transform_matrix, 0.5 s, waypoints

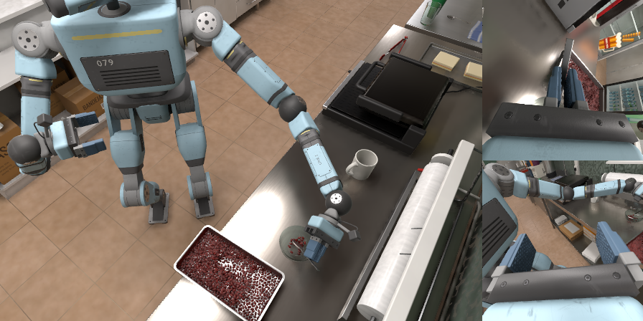R 465 -54 378, -29 95 -7, 96 29 -5, 94. L 806 499 132, 72 -61 -32, -37 -73 57, 9. Camera 1101 253 1023, -59 8 -80, 15 99 0
right matrix: 0.029 0.956 -0.291 0.465 0.082 0.288 0.954 -0.054 0.996 -0.052 -0.070 0.378; gripper: 0.094
left matrix: 0.582 -0.370 0.724 0.806 0.297 -0.732 -0.613 0.499 0.756 0.572 -0.316 0.132; gripper: 0.009

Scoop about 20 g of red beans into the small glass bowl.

left matrix: 0.665 -0.122 0.737 0.816 0.228 -0.906 -0.356 0.498 0.711 0.405 -0.575 0.134; gripper: 0.000
